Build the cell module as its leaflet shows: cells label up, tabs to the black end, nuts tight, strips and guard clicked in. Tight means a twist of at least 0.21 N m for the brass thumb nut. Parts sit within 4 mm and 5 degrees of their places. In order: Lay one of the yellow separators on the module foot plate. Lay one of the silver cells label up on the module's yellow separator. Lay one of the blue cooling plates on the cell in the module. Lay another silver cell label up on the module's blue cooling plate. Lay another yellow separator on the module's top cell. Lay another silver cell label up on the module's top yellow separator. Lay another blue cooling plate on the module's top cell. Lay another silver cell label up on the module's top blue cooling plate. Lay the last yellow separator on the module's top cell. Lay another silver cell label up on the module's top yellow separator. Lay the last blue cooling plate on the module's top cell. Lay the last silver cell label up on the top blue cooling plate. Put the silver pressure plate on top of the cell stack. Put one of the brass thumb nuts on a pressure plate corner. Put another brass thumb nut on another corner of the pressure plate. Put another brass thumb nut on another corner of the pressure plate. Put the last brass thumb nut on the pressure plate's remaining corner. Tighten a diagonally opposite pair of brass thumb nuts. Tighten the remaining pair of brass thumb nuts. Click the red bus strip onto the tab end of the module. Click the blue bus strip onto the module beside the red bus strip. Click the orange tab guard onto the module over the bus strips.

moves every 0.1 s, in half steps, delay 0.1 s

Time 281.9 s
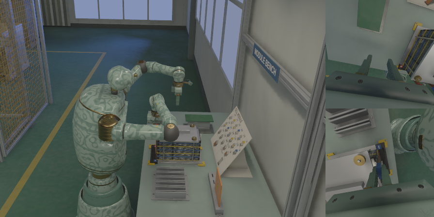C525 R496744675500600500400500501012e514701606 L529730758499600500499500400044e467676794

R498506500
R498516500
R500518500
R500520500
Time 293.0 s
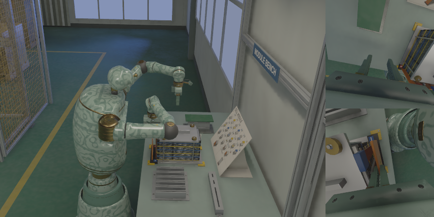C525 R490751686500600501400500500014e513705618 L529730758499600500499500400044e467676794

R498492498
R498470498
R500444494
R499424478500498500500
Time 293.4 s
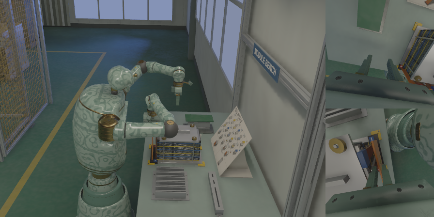C525 R490744685500600501400500500013e514700618 L529730758499600500500500400044e467676794

R503418458498494500500
R518432435498480500500
R531452418500466502500
R538464408500460502500
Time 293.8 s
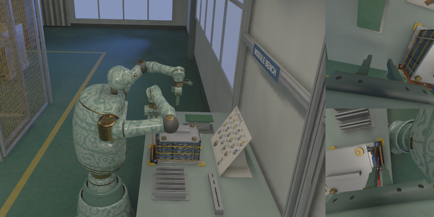C525 R494729672500600501401500485013e513690604 L529730758499600500500500400044e467676794

R540470406498458500500
R540472406498456500500
R538472408498458500500
R533476420498464500500
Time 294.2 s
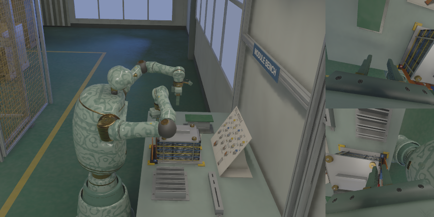C525 R503723652500600500411500455013e507683582 L529730758499600500500500400044e467676794

R528480436498470500500
R516488463498482500500
hold
hold
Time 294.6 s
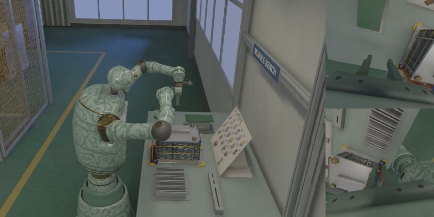C525 R507720644500600500418500442013e503681573 L529730758499600500500500400044e467676794

R500500500
hold
hold
R498500500500500500540 L498498500500500500540
R498500500500500500540 L498498500500500500540
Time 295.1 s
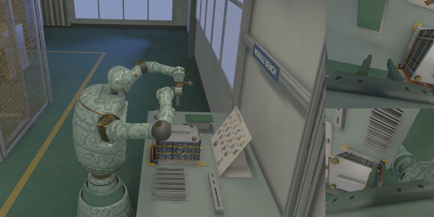C525 R507720644500600499418500443019e503681573 L529730758499600500499500400050e467676794

R500498500500500500540 L500500500500500500540
R500498500500500500540 L500500500500500500530
R498500500500500500540
R498500500500500500522
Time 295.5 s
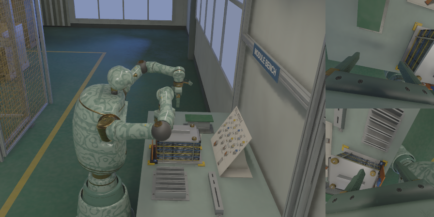C525 R507720644500600499418500443099e503681573 L529730758499600500499500400110e467676794

hold
hold
hold
hold
